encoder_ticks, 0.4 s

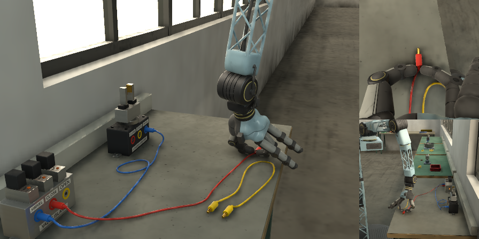R joints 66 77 10 103 70 -38 75, 268 -566 7, -31 -39 -87, -85 52 7, 6, tips 0 -17 157, 30 125 157, 0 12 160, -30 125 157. Torso joints 852. Camera 499 535 514, 1 -94 -34, -100 -1 0
2804,2925,2160,3219,2843,1611,2900,6,0,-17,157,30,125,157,0,12,160,-30,125,157,852

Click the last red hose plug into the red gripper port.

2804,2926,2159,3219,2845,1611,2901,0,0,-12,155,30,118,163,0,3,155,-30,118,163,852
